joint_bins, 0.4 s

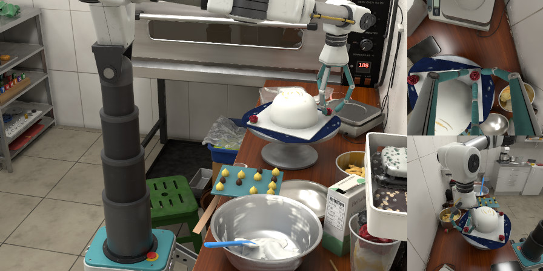R joints 84 4 -104 45 -84 75 -80, 650 47 956, 0 0 -100, 51 -86 0, 36, tips 0 -25 200, 21 12 200, -21 12 200. Torso joints 496. Base. Camera 475 -1476 1628, -12 88 -46, 99 13 -1

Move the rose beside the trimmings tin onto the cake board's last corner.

140 133 127 132 124 132 156 53 128 128 128 128 128 128 128 128 128 128 128 128 128
